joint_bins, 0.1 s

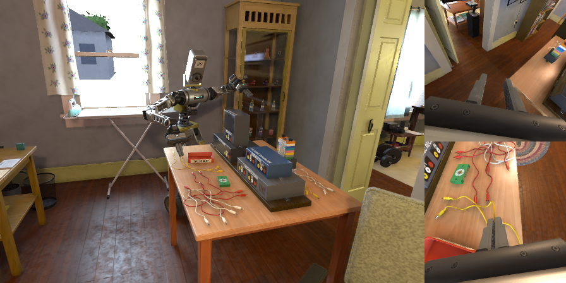R joints 38 75 -37 73 -116 44 20, 540 -615 886, 67 -26 -70, -36 -93 0, 3. L joints 146 81 -111 138 -107 80 61, 415 302 1124, 82 7 -57, 8 -100 0, 34. Torso joints 350. Base. Camera 1541 -1555 1409, -60 73 -31, 77 64 2

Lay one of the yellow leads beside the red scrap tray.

121 130 127 126 132 119 126 9 128 128 128 128 128 128 128 78 128 128 128 128
